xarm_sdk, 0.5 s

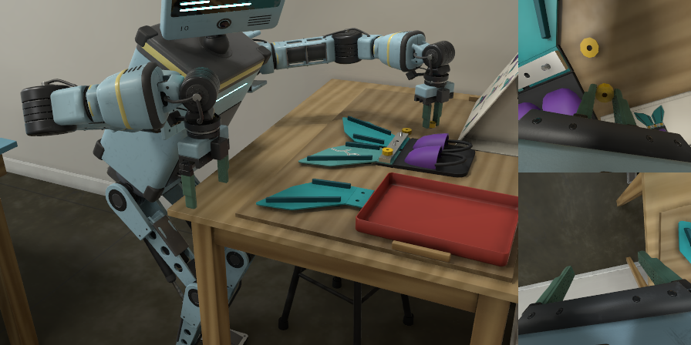R 385 -458 169, 0 0 -100, 0 100 0, 110. L 656 354 62, 0 -1 -100, 56 83 -1, 29. Base. Camera 963 -1298 703, -43 79 -44, 88 47 -3
right.set_servo_cartesian([384.8, -458.5, 168.7, -180.0, 0.0, 180.0])
right.set_gripper_position(850)
left.set_servo_cartesian([656.0, 354.5, 62.3, -179.7, 0.5, 146.3])
left.set_gripper_position(220)
base.move(0.0, 0.0, 0.0)

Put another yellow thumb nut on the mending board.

right.set_servo_cartesian([384.6, -458.3, 168.8, -180.0, 0.0, 180.0])
left.set_servo_cartesian([657.1, 355.5, 30.3, -180.3, 0.7, 129.1])
left.set_gripper_position(1)
base.move(0.0, -0.1, 0.0)
